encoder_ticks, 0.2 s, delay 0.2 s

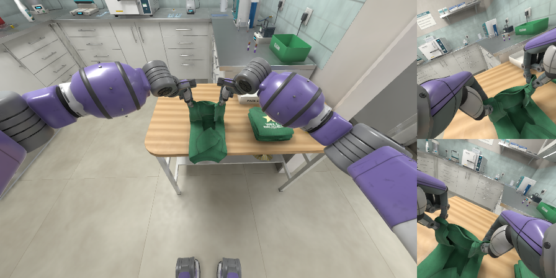R joints 85 28 -58 89 38 -66 54, 642 -55 950, 9 24 -97, 99 4 11, 0, tips 16 40 123, 17 55 124, 7 44 64, -10 43 57. L joints 102 36 -85 92 44 -56 74, 636 71 949, 11 -24 -96, -99 -3 -11, 0, tips 16 -38 123, 16 -55 125, 6 -45 65, -10 -43 58. Torso joints 435. Base. Head 0 52. Camera 160 0 1312, 62 0 -78, 0 -100 0
3014,2371,1387,3061,2482,1301,2659,0,16,40,123,17,55,124,7,44,64,-10,43,57,3211,2456,1080,3099,2552,1409,2886,0,16,-38,123,16,-55,125,6,-45,65,-10,-43,58,435,0,0,2048,2047,2636

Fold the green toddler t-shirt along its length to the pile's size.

2963,2436,1376,3220,2413,1277,2747,0,15,41,122,17,52,123,7,45,64,-10,43,57,3183,2512,1074,3250,2449,1360,2989,0,16,-41,122,17,-51,123,6,-45,65,-10,-43,58,436,0,0,2048,2047,2636
